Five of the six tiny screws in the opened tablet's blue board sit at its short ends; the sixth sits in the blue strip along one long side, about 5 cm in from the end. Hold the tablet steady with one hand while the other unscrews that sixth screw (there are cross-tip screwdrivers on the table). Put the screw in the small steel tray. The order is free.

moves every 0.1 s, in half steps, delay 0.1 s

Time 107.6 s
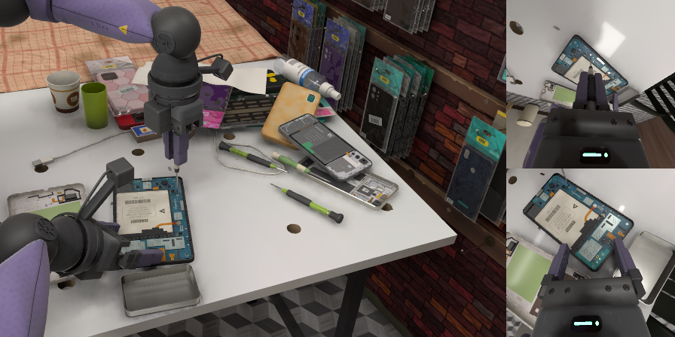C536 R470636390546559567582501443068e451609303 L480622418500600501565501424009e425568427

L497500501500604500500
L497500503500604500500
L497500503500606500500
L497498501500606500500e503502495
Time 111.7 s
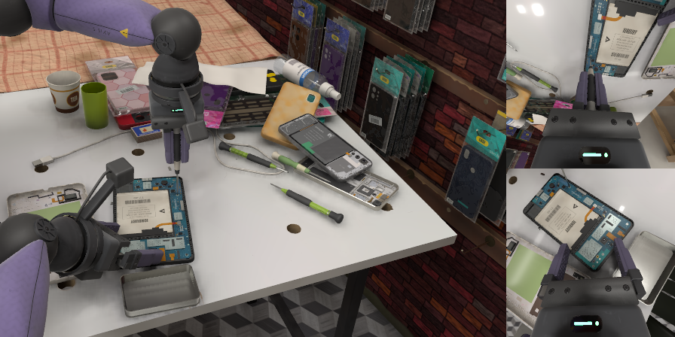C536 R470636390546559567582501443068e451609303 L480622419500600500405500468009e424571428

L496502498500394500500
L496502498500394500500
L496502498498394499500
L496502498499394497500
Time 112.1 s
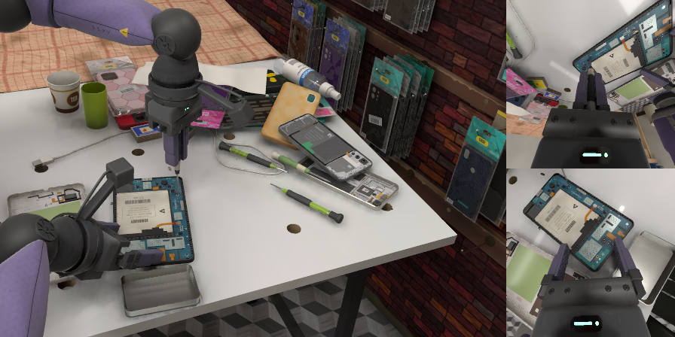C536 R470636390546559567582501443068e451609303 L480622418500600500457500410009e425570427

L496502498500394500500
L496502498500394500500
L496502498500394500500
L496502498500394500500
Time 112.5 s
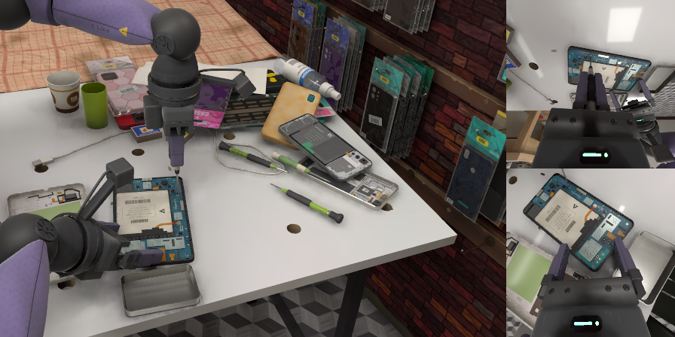C536 R470636390546559567582501443068e451609303 L480622418500600500535500406009e424569427

L496502498500394500500e504494491
L498502499500394500500
L498502499500394500500
L498502499500392500500
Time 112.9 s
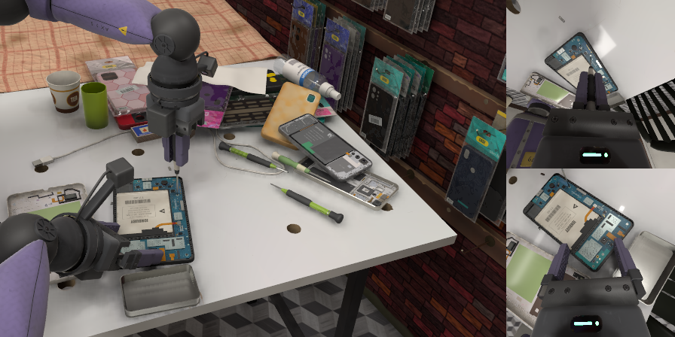C536 R470636390546559567582501443068e451609303 L480622418500600500592500460009e425568426

L498502499500392500500
L498502499500394500500
L498502499500394500500
L497502501498394499500
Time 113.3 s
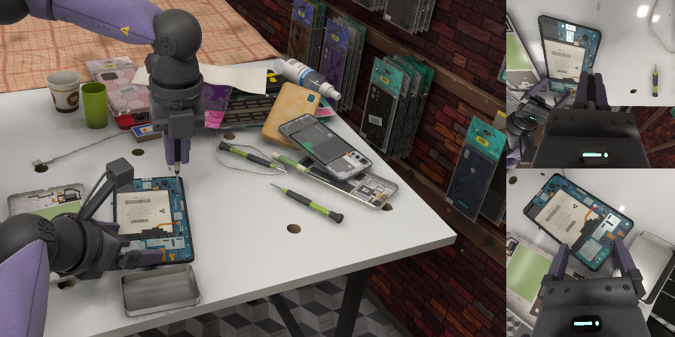C536 R470636390546559567582501443068e451609303 L480622418500600501592500539009e425567425

L497504501498402499500
L497502501500438500500
hold
hold
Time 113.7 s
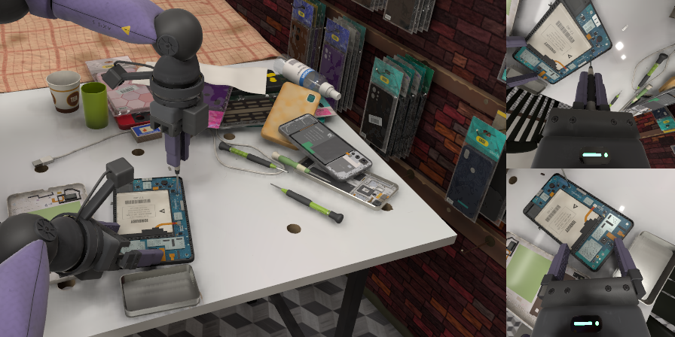C536 R470636390546559567582501443068e451609303 L481622418500600500549500587009e425566424

hold
L496500500
L496496500500506500500
L496496498500544500500
L496496498500584500500
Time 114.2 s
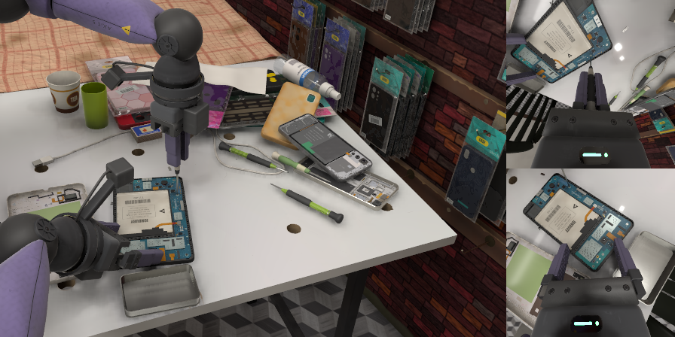C536 R470636390546559567582501443068e451609303 L481622418500600500549500587009e425566424

L496498500500602500500
L494498499500604500500
L494498499500604500500
L496500500500606500500
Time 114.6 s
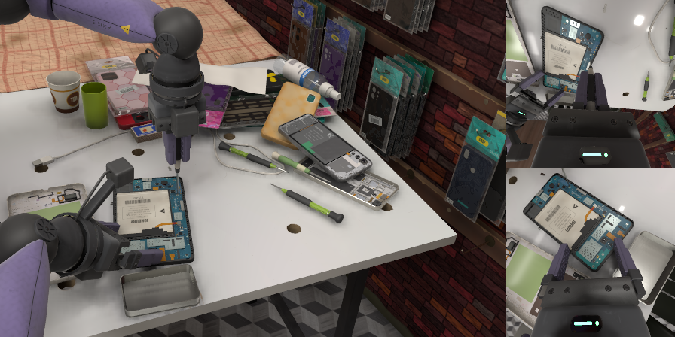C536 R470636390546559567582501443068e451609303 L480622418500600500594500534009e425567425

L496500500500606500500
L496498500500604500500
L495500502500604500500
L495500502498604499500e502502501
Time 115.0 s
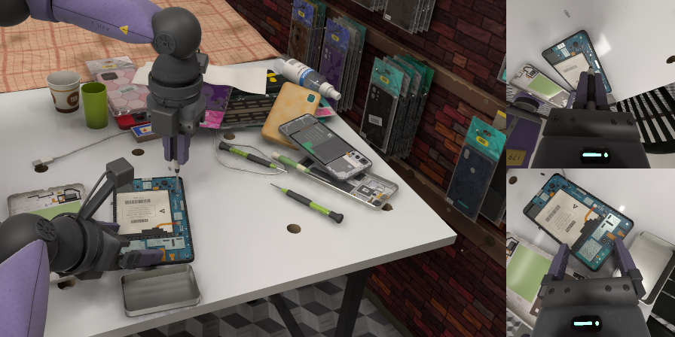C536 R470636390546559567582501443068e451609303 L480622418500600501590501456009e425568426

L496498500498604499500
L496498500500606500500
L496500500500606500500
L497500501500604500500
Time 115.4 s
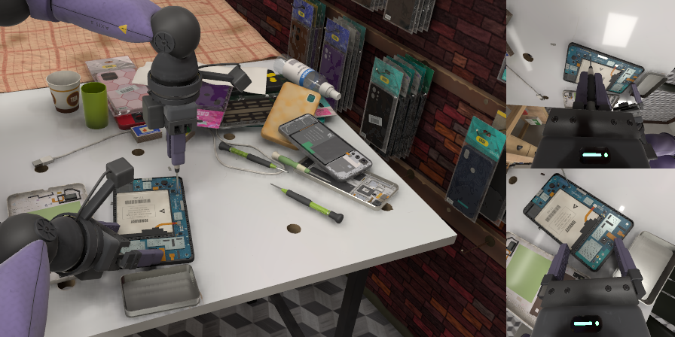C536 R470636390546559567582501443068e451609303 L480622418500600500530500405009e424568427

L497500503500604500500
L495498502500606500500
L496498500500606500500
L497500501500604500500
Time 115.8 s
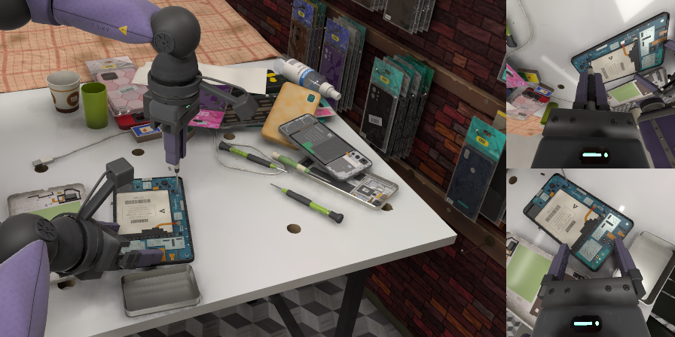C536 R470636390546559567582501443068e451609303 L480622418500600500453500412009e424570428

L497500501500604500500
L497500501500606500500
L497500501500606500500
L498500499500606500500
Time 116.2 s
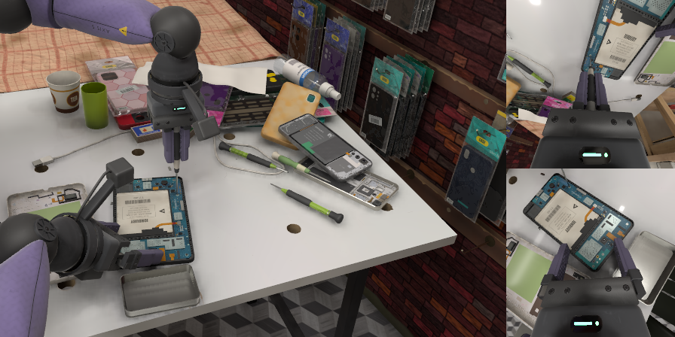C536 R470636390546559567582501443068e451609303 L480622419500600500404500473009e424571428

L498500499500604500500
L498500499500598500500
L497500501500560500500
L496500500500520500500
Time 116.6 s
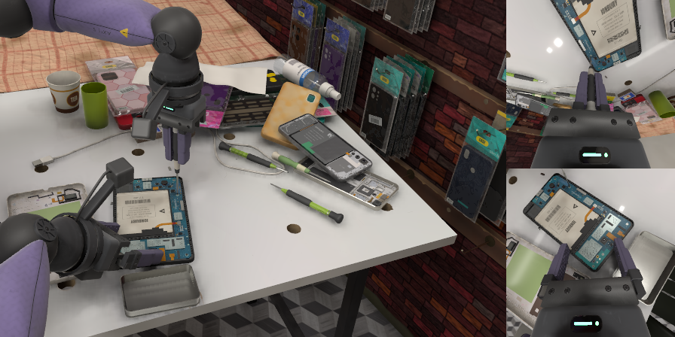C536 R470636390546559567582501443068e451609303 L480622418500600500413500549009e425572428

hold
hold
L497500501500500500500
L497502501
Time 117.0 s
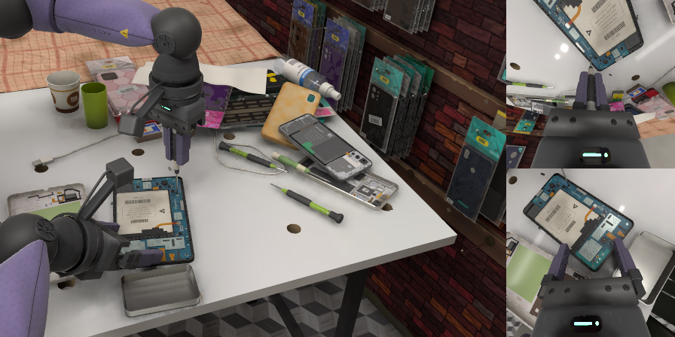C536 R470636390546559567582501443068e451609303 L480622419500600500417500556009e425572428

L496502500
L493502501
L496502500
L499502497
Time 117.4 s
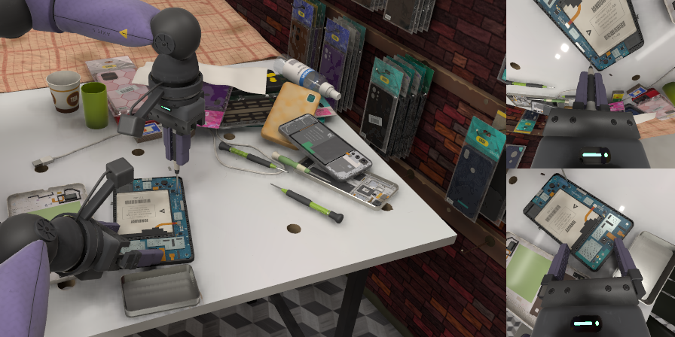C536 R470636390546558567582501443068e451609303 L480622419501600500417500556009e424573428

L498502499
L497502503
L495502502
L495502497
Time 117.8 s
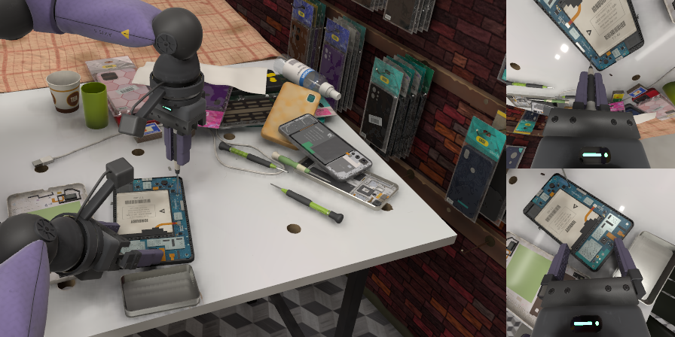C536 R470636390546558567582501443068e451609303 L480622419500600500417500556009e425573427

L498502499
L499502502
hold
L496502500
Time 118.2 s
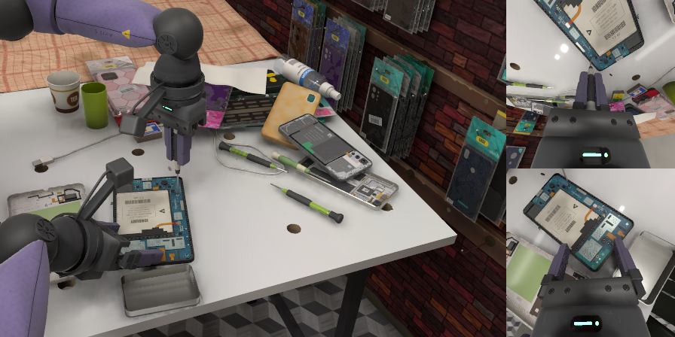C536 R470636390546558567582501443068e451609303 L481622419500600500417500556009e425573427

hold
hold
L494502499
hold
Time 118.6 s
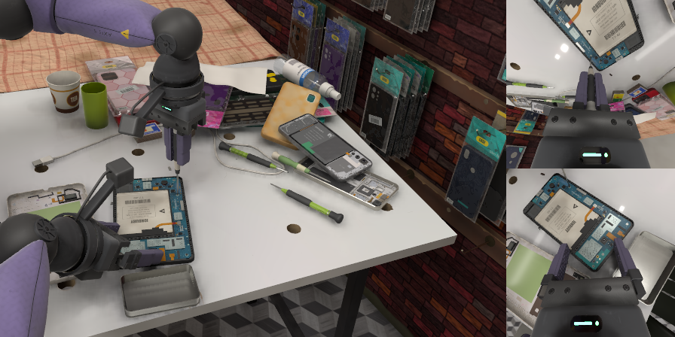C536 R470636390546559567582501443068e451609303 L480622419500600500417500556009e425573427

L496502498
L499502502
L497502503
L493502501
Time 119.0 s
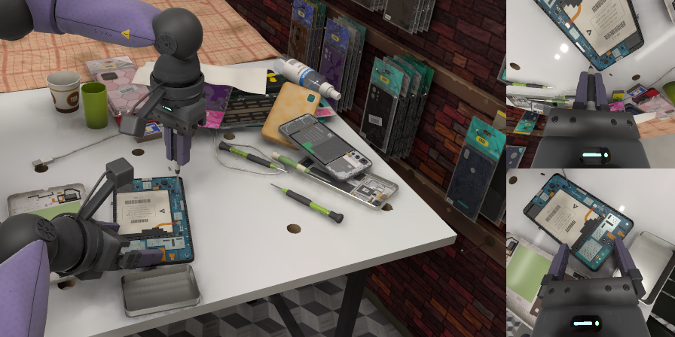C536 R470636390546558567582501443068e451609303 L481622419500600500417500556009e425573427

L494502499
L499502497
L498502499
L496502505
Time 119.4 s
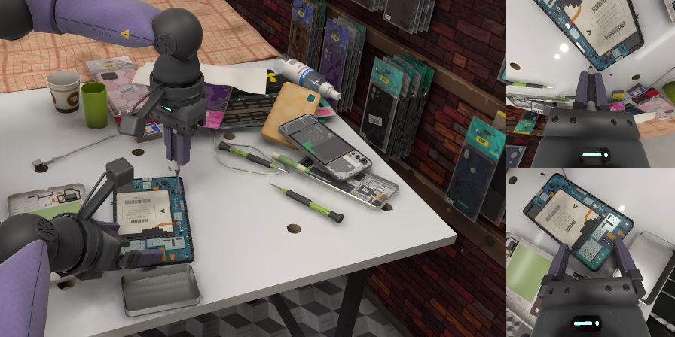C536 R470636390546559567582501443068e451609303 L481622418500600500417500556009e425573427

L495502502
hold
L496502498
hold
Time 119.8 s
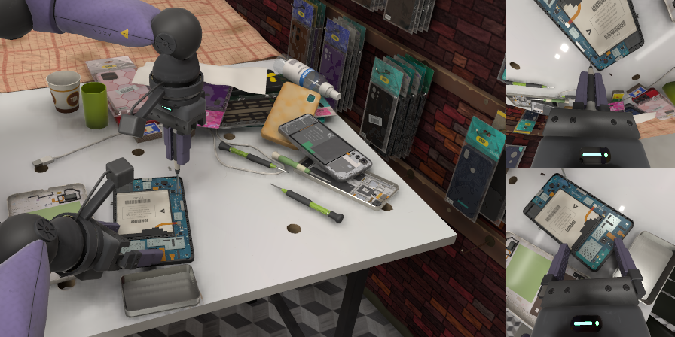C536 R470636390546559567582501443068e451609303 L480622419500600500417500556009e425573428

hold
L495502496
hold
L497502501
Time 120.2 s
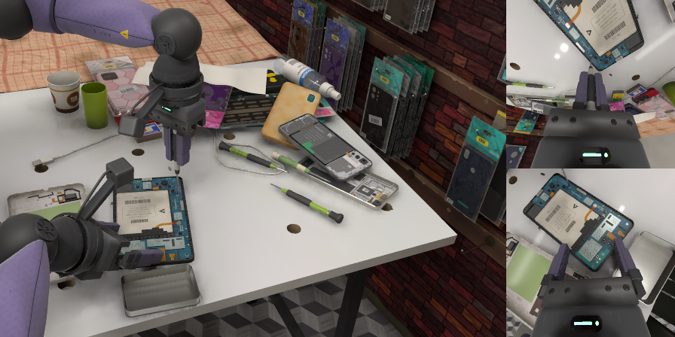C536 R470636390546559567582501443068e451609303 L480622418500600501417500556009e425573428

L498502504
L495502502
L492502498
L496502498
